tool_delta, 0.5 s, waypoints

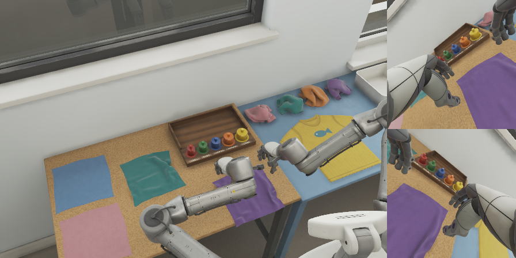R 290 1203 918, 0 100 0, -38 0 93, 61, tips 12 12 134, 25 89 135, 6 90 135, -11 90 131. L 124 1203 852, 0 100 -1, 38 -1 -93, 60, tips 12 -13 134, 25 -89 136, 6 -89 135, -11 -90 131. Base. Camera 1338, -1 73 68, 100 2 0

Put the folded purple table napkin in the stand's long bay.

R494469591500500500513t499493500i500508500m500507500r500508500 L506530592501500500515t499507500i500492500m500492500r500492500
